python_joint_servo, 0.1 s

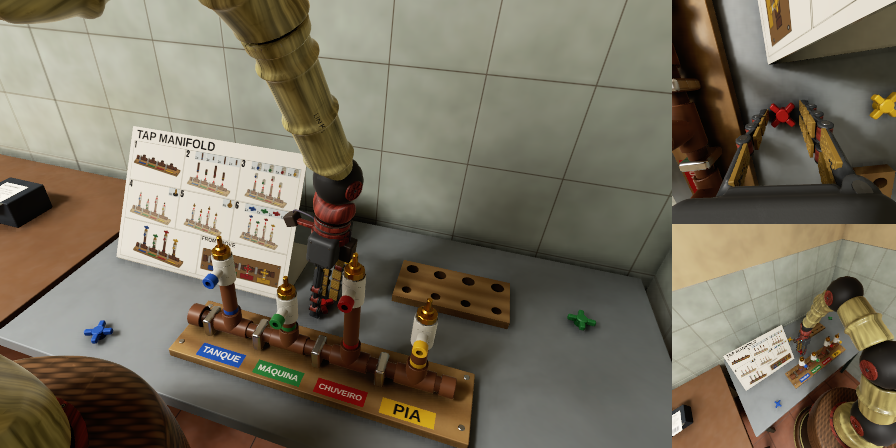R joints 41 25 40 88 12 29 65, 450 -329 25, 4 9 -99, 90 -44 -1, 50. Torso joints 263. Base. Camera -177 -322 638, 82 -4 -57, -4 -100 2
arm.servo_j([0.716, 0.433, 0.700, 1.541, 0.202, 0.503, 1.133])
arm.gripper.move(0.050)
torso.move(0.263)
base.move(0.000, 0.000, 0.000)

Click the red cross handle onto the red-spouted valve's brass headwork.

arm.servo_j([0.718, 0.436, 0.699, 1.539, 0.201, 0.505, 1.132])
arm.gripper.move(0.010)
